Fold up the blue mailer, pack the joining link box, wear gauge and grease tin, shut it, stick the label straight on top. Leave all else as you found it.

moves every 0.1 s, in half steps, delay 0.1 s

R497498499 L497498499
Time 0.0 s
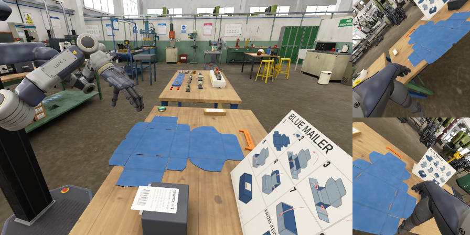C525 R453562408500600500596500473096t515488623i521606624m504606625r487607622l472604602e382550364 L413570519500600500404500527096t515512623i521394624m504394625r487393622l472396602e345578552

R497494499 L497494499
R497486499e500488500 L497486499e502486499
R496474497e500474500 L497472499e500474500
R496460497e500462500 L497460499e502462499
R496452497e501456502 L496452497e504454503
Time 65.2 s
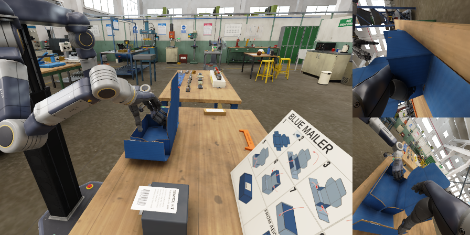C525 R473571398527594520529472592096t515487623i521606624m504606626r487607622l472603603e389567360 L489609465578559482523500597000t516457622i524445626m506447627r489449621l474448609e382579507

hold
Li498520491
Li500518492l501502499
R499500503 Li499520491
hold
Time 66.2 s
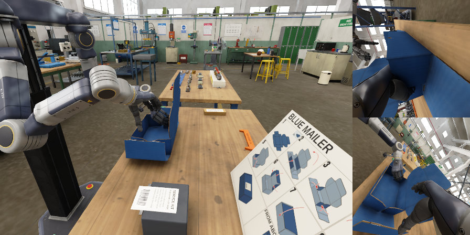C525 R473571398527594520529472591096t515487623i521606624m504606626r487607622l472603603e389567361 L489609465578559482523500597000t514457622i521445626m505447626r489449621l474448609e382579507

Lm500511494
Lt495473486i499519491m497507497r501508495
Li501517493m498508496
Lt496474486i501516493m500511494
Li500518492r500507496
hold
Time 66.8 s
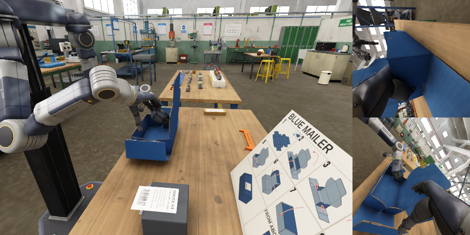C525 R473571398527594520529472591096t515487623i521606624m504606626r487607622l472603603e389567361 L489609465578559482523500597000t514457622i518445626m506447627r489449621l473448609e382579507

Li503515494
hold
Lt497474487i502516494r501508495l502501499
Li499519491m499510494
hold
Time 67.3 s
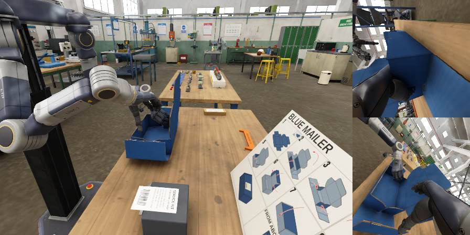C525 R473571398527594520529472591096t515487623i521606624m504606626r487607622l472603603e389567361 L489609465579559482523500597000t514457622i520444626m506447627r489449621l474448609e382579507

Li497522489r500507496l501500500
Lt496471485i491523488m500510495r500506497l500499500
Li494520490r501507496
Li498516493r502509495
hold
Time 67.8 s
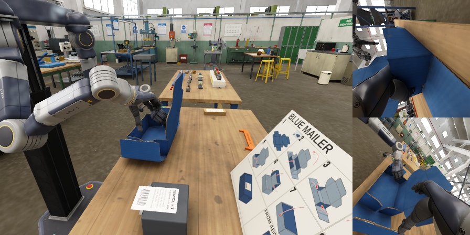C525 R473571398527594521529472591096t515487623i521606624m504606626r487607622l472603603e389567361 L489609465579559482523500597000t511459623i520447625m505448626r488448620l474447609e382579507

Lt501471485i502512495r501507496
Lt502471485i503510496r500506497l499500500
Li502512495m500511494
Lt502471485i500516493
hold
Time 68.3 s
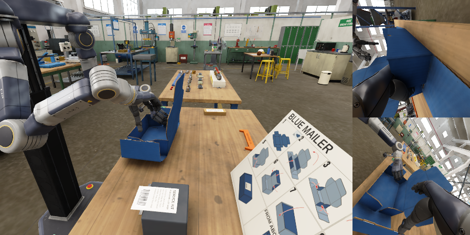C525 R473571398527594520529472591096t515487623i521606624m504606626r487607622l472603603e389567361 L489609465579559482523500597000t511459623i520446625m504447626r489448620l474447609e382579507

Lt503471485i498518491m501512493r501507496
Li495520489r501507496
Li497518491l499500500
Li501513495m502513493r500506497l499500500
hold
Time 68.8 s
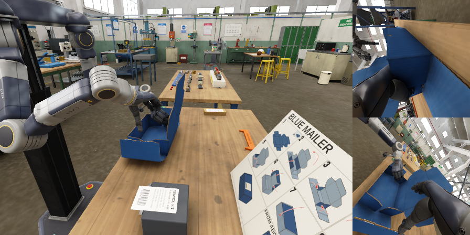C525 R473571398527594521529472591096t515487623i521606624m504606626r487607622l472603603e389567361 L489609465579559482523500597000t510459623i518447625m503448626r489448620l473447609e382579507

Lt505471485i501513495m500510495
Lt505470485i500515493m496506497r501507496
hold
Li498516492m499510495l501501500
Lt505470485i495519490m500512494r501506497
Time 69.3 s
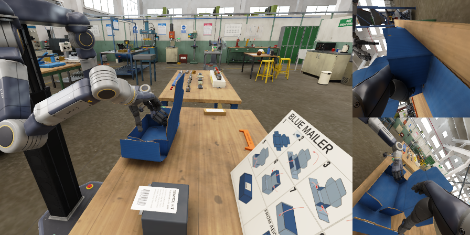C525 R473571398527594520529472591096t515487623i521606624m504606626r487607622l472603603e389567361 L489609465579559482523500597000t512459623i524447625m504447626r489448620l472447609e381579507

Li498517492l499500500
Li502511496m502513493r500505497l498500500
Li500514494m503514492
Lt506470484i500515493m501512493l499501500
Lm498509495l500501500
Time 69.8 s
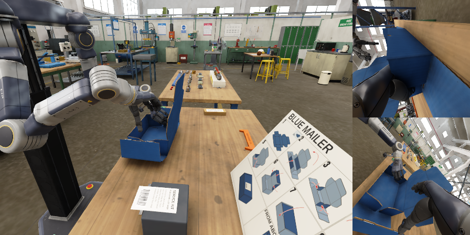C525 R473571398527594521529472591096t515487623i521606624m504606626r487607622l472603603e389567361 L489609465579559482523500597000t512459623i520447625m506448626r488448620l471447609e382579507

Li499516493m500511494r501506497l501501500
Lt506470485i498517492l501501500
Li500516493m501512493
Li501514494r500505498l501502500
Lt506470484i498518491
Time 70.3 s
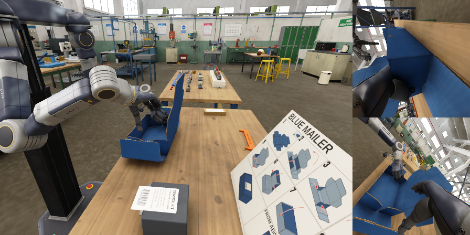C525 R473571398527594521529472591096t515487623i521606624m504606626r487607622l472603603e389567361 L489609465579559482523500597000t512459623i522447625m504447626r489448620l471447609e382579507

hold
Lt507470484i499516492r501506497l501502499
Li500514494
hold
hold
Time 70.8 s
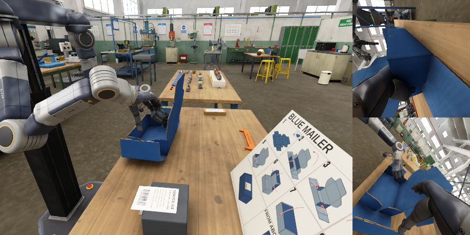C525 R473571398527594521529472591096t515487623i521606624m504606626r487607622l472603603e389567361 L489609465579559482523500597000t512459623i519446625m504447626r489448620l471448609e382579507

hold
hold
hold
hold
Lt508470484r500505498
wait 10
R492510468513502495500 L499508503t509470484r501506497l502502500
R484524433526502490500 L499510503
R482532425531502490500 L498514501
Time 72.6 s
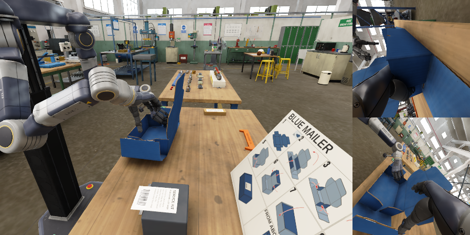C525 R473572395528593524529468590096t515487623i521606624m504606626r487607622l472603603e387568361 L489609465579559482523499597000t512459623i519446625m504447626r488448620l471448609e382579507

R486536437531502490500
R491542455528502489500 L499516503r500504498l502502499
R494544472526500490500 L499516503
R497546490525498491500 Lt507472486i501518492m500511494r499500500l501502499
R499550503525496491500
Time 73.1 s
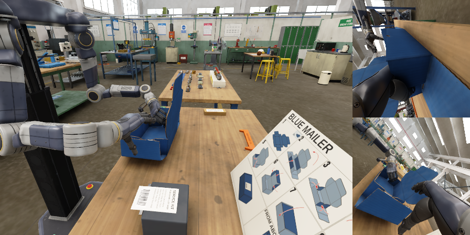C525 R470583380538577550525439575096t515487623i521606624m504606626r487607622l472603603e380572366 L489609465579559482523499597000t512459623i519446625m504447626r488448620l472449609e382579507

R501554515523496492500
R502556524521496493500e506502506
R503560539520496491500e508502507
R504558545519496492500
R502538533
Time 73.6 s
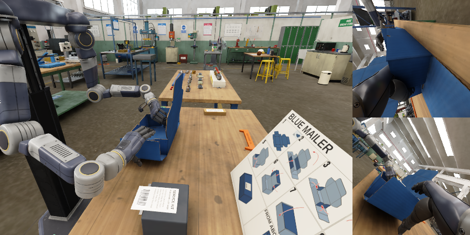C525 R470596386542563566517424562096t515487623i521606624m504606626r487607622l472603603e382573368 L489610465578560482523499597000t511459623i517446625m502448626r487447620l471448609e382579508

hold
hold
R501498502500500500500
hold
hold
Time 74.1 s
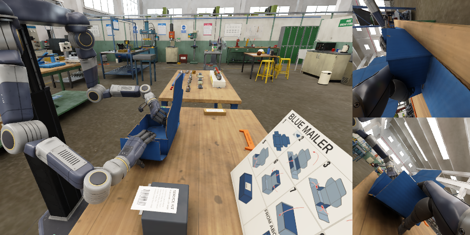C525 R471601390542559569515420559096t515487623i521606624m504606626r487607622l472603603e383573369 L489610465578560482523499597000t511459623i517446625m502448626r487447620l471448609e382579507

R498500501
hold
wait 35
R503492521501498497500
R506484540502496495500
R506476545504496495500
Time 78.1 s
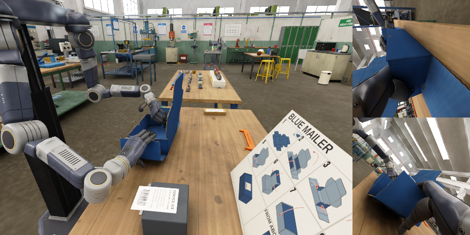C525 R471600391542558570514420559096t515487623i521606624m504606626r487607622l472603603e383573369 L489610465578560482523499597000t511459623i517446625m502448626r487447620l471448609e382579508

R505470538507498496500
R504466532t500501501
R505464529506500499500
R506468531506500499500
R506476531
